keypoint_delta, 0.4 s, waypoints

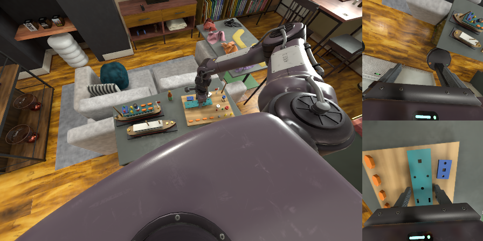R 121 698 468, 0 100 0, -18 0 98, 62. L -480 245 -11, 0 100 0, 85 0 52, 110. Base. Head -31 65. Camera 745, 0 90 43, 100 0 0

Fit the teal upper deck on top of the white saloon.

R500509499501499501501499501 L500500500 B500500500
